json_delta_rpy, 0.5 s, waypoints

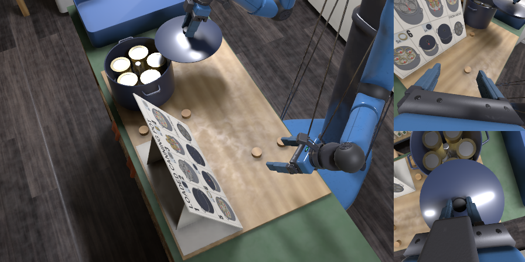R 462 -293 216, 42 -10 -90, -23 -97 0, 33. L 460 253 160, 40 -72 -57, -87 -49 1, 86. Base. Camera 941 781 1288, -23 -53 -82, -87 48 -6

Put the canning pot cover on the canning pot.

{"right": {"position": {"x": 141.4, "y": -17.7, "z": 1.6}, "rotation": {"roll": 0.1, "pitch": 0.7, "yaw": -1.1}, "grip": 0.00}, "left": {"position": {"x": -0.1, "y": 0.0, "z": -0.3}}, "base": {"forward": 0.0, "left": -0.2, "turn_left": 0.0}}
